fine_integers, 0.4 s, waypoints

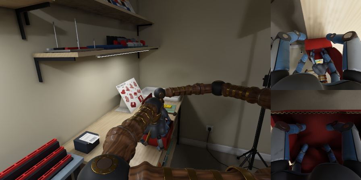R 752 -245 830, 1 0 -100, 51 86 0, 96, tips 0 -58 179, 58 0 179, 0 58 179, -58 0 179. L 655 -3 928, 23 -39 -89, 56 80 -21, 96, tips 0 58 179, 58 0 179, 0 -58 179, -58 0 179. Base. Camera 270 630 1439, 60 -75 -29, -79 -61 -4
75242,-24549,83034,8299,30234,-25,9600,0,-5781,17863,5784,41,17876,9,5779,17883,-5781,14,17877,65456,-340,92815,7595,26527,-4604,9644,0,5814,17858,5798,39,17850,-20,-5789,17857,-5756,13,17855,0,0,0

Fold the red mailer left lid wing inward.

79575,-23216,83084,8296,30234,-27,9878,0,-5959,17863,5969,41,17877,7,5916,17883,-5966,14,17877,67263,2031,94060,7183,26377,-2142,9959,0,5971,17859,5823,39,17858,-20,-5954,17857,-5921,12,17855,-6,16,3
